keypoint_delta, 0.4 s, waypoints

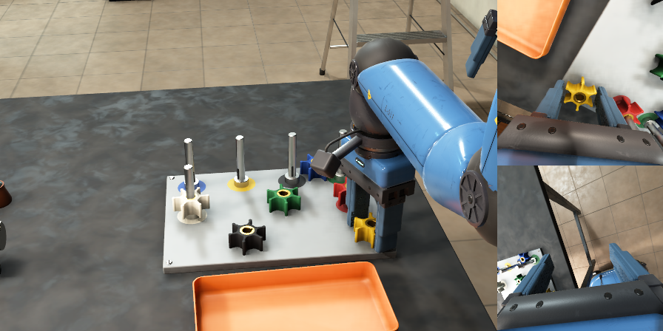R 355 400 902, -18 94 29, 98 20 -5, 94. L 147 545 738, 0 100 0, -44 0 90, 54. Camera 571, -1 52 86, 100 3 0

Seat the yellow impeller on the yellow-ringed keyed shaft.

R500500500 L500500500509501483491501518
